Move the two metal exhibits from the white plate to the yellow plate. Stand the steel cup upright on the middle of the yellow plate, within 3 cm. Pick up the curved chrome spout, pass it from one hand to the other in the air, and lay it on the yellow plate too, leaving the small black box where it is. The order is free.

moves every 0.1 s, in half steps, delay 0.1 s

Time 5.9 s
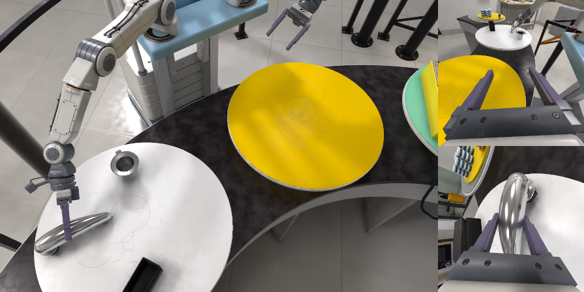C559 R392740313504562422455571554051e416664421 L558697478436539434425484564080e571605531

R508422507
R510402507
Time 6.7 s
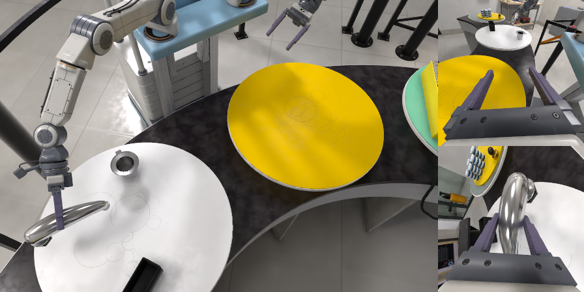C559 R394719315504562422455571554051e419646425 L558697478436539434425484564080e571605531

hold
hold
R518496511498494501500 L499500496504498501500
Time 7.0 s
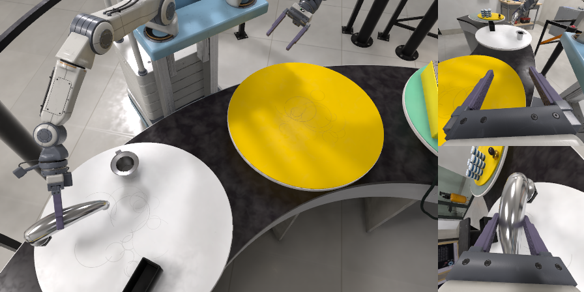C559 R394719315504562422455571554051e419646425 L558697478436539434425484564080e571605531

R538496528498488499500 L497500489507496504500
R567494549498478499500 L494502479513492506500
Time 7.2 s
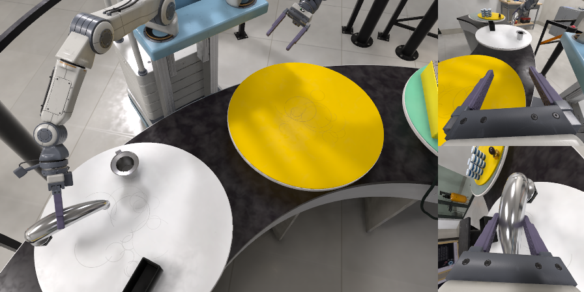C559 R396719316505562422454571553051e419646425 L558697477436539434425483563080e570605531

R589492566500470500500 L492502471518490509500
R606492579500462500500 L490504464522486511500
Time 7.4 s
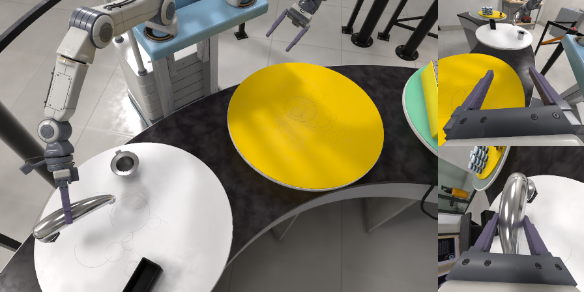C559 R401719320510561422451572550051e420642426 L558697476437540434424480561080e570605530

R617492586500458500500 L489502459526486512500
R622494590500456500500 L488504457528484512500
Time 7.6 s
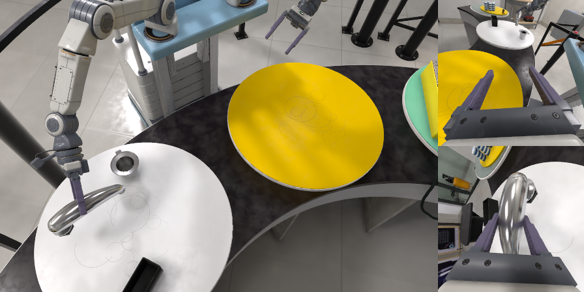C559 R410718326518562423446571544051e421636428 L557697472438542434422473557080e568604528

R621494592500456500500 L486502454530484513500
R623494592500456500500 L486504454529482515500
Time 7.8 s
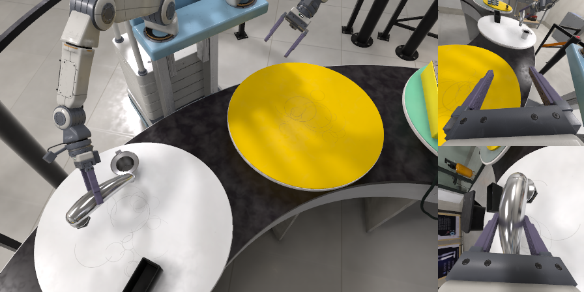C559 R420718334527562426441571538051e423631431 L556697469439546435421466551080e565603527

R623494592500456500500 L486504454529482515500
R623494592501456498500 L488504457529484515500
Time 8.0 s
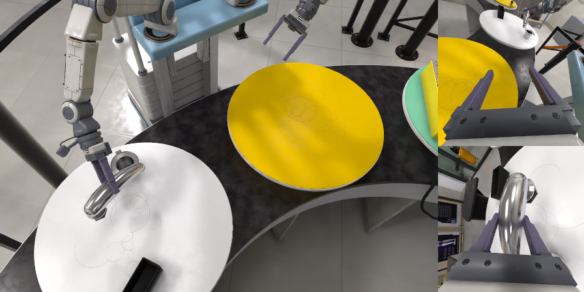C559 R430718341536562430437571530051e425627433 L554698465440549437420459544080e563603525

R623494594501456498500 L488502457530484513500
R620494595501456498500 L488502457530484513500
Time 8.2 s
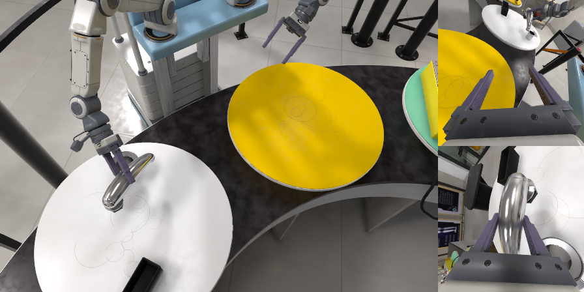C559 R440717348544562435433571522051e428623435 L553698461441551438420452536080e561602523

R620494595500456500500 L486502454528482512500
R620494595500456500500 L486504454527482514500
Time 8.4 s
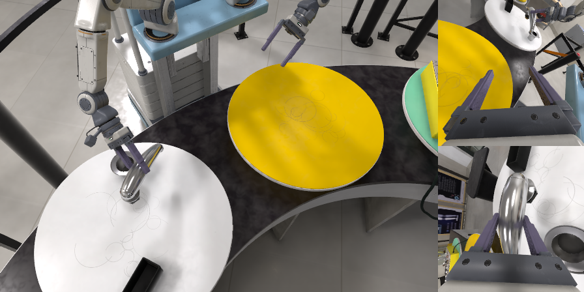C559 R450717356552562441431571514051e430621436 L552698458442555440420446528080e559602522

R622494596500456500500 L486504454527482514500
R620492595501456498500 L486502456529484515500
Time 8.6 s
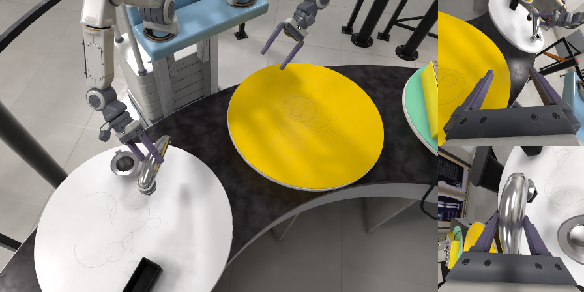C559 R459717363559562447430571505051e433618438 L551699454443557441421441520080e557602520

R620494597501458498500 L486502456530484513500
R618494597501458498500 L486502456530484513500
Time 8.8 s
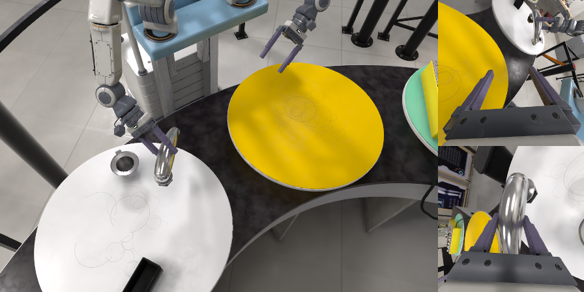C559 R469716371565562455430571497051e437616439 L550699450443560444423437511080e556602518

R618494597500458500500 L486504456530484513500
R616492596500456500500 L486504456529484515500
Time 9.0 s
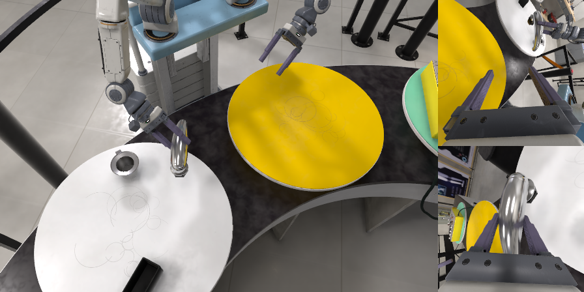C559 R479716379570562463431571489051e440614440 L549699446443562446425434502080e555602516

R616492596500456500500 L486502456529482515500
R613492598501456498500 L486502456527482514500
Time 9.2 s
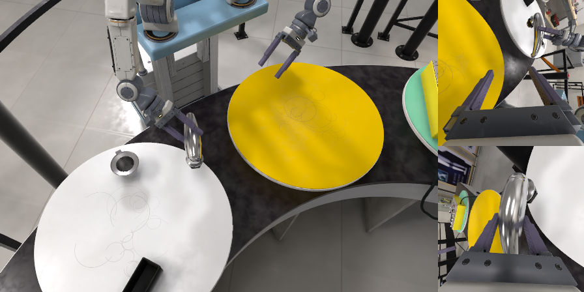C559 R489716387573562472433571480051e445613441 L547700443443564449428431493080e554603514

R614494596501458498500 L485502458528482512500
R613494598501458498500 L485502458528484512500
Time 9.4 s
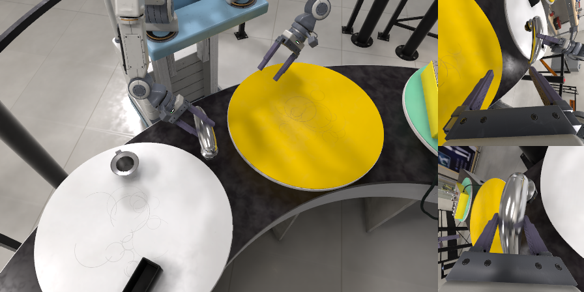C559 R498715394576562481436571472051e449612442 L546700439443566451432429484080e553604512

R614492596500458500500 L486502456530484513500
R611492597500458500500 L487502459527484514500
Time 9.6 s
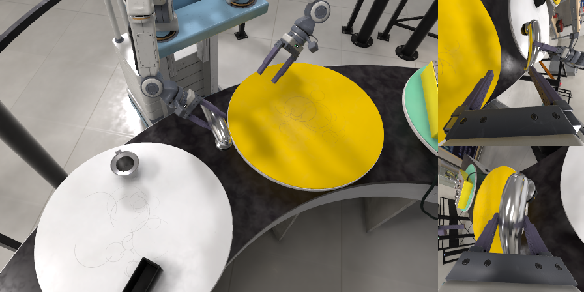C559 R508715402578562491439572465051e454611443 L545700436443568454435428475080e553605509

R608492594498458499500 L488502463523486513500
R600494587501462498500 L489502472520488510500
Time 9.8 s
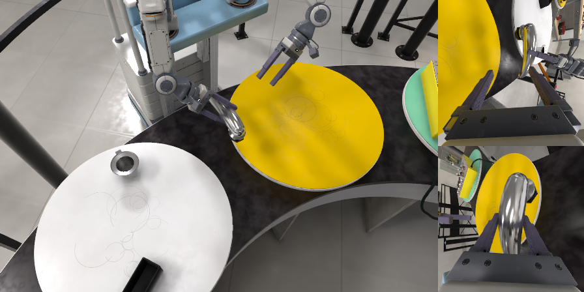C559 R517714410578562500444571458051e459610444 L544700432442569457439428466080e553606507

R588494576501466498500 L492500479515492506500
R569494558501474498500 L494500484511494505500
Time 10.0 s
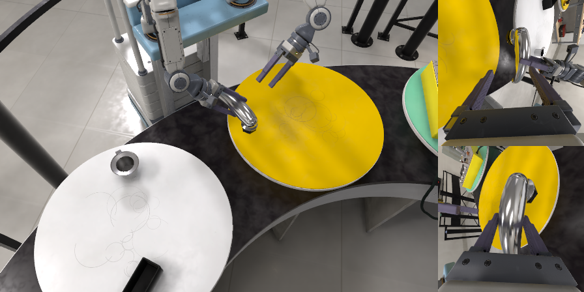C559 R526714417578562509449571452051e465610445 L543700430441570459442429460080e553608504

R548496541501480498500 L495500488507496504500
R528496527
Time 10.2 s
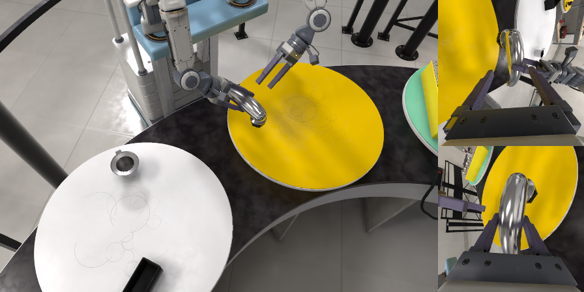C559 R532714422577562515453572448051e469611446 L542701429441571461444429457080e552608503

R516498515500494500500 L499500496502498501500
hold
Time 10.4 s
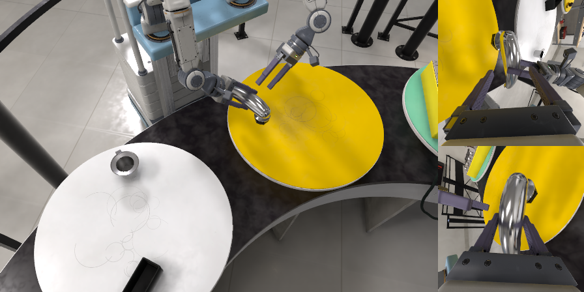C559 R534714424577561518455572447051e471611447 L542701428441571461445429456080e552609502

R503496503498498499500
hold
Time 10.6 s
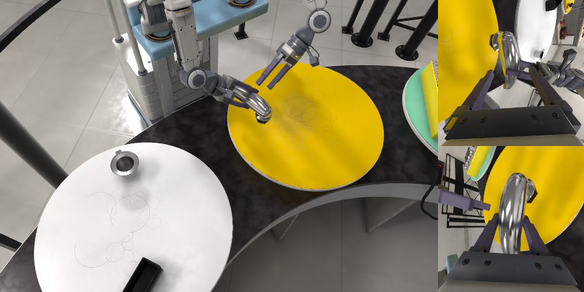C559 R535714425577562518455572446051e472611447 L542701428441571461445429455080e552609502

hold
hold
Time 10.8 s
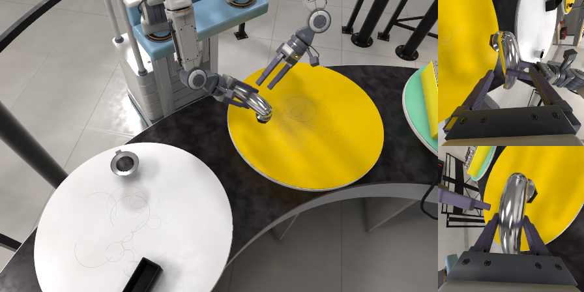C559 R535714425577562518455571446051e472611447 L542701428441571461445429455080e552609502

L489510495
L479522488
L465538477
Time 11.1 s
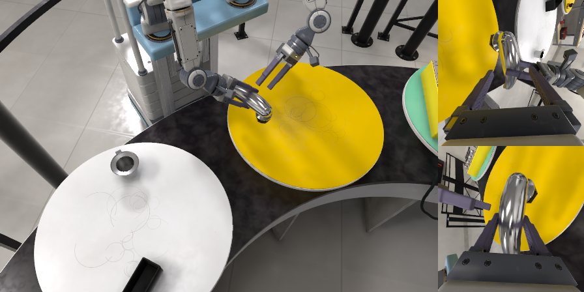C559 R535714425577562518455571446051e471611447 L542701427441571461445429455080e552609501

L456550471
R500498500 L456552471
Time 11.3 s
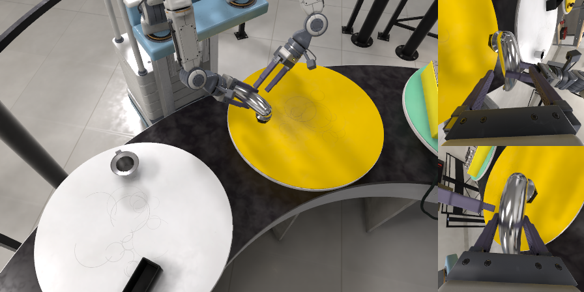C559 R535714425577562518455571446051e471611447 L540704426441571461445429455080e552610500

L460548474
R500498500501500498500 L470534481
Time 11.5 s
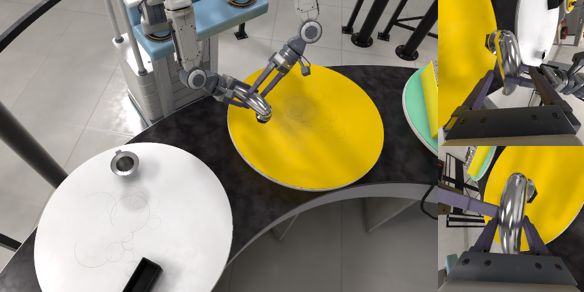C559 R535714425577562518455571446051e471611447 L535709423441571461445429455080e551614495

L479524486
L486514492
